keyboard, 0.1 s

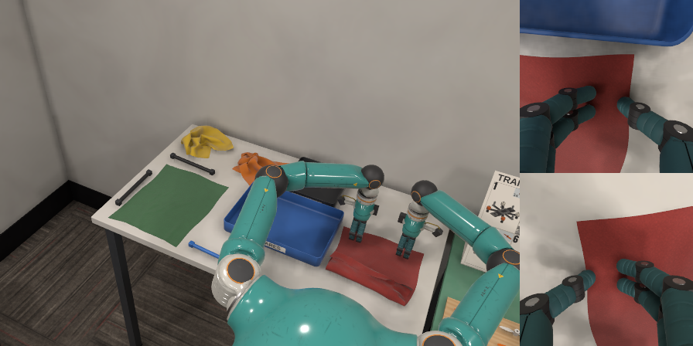R 506 1146 1044, 0 100 0, -47 0 -88, 22, tips 0 -20 145, 12 19 146, -12 19 146. L 368 1146 1106, 1 100 0, 41 0 91, 22, tips 0 20 145, 12 -19 146, -12 -19 146. Base. Camera 1163, 3 64 77, 100 -5 0

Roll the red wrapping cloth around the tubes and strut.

R> z2
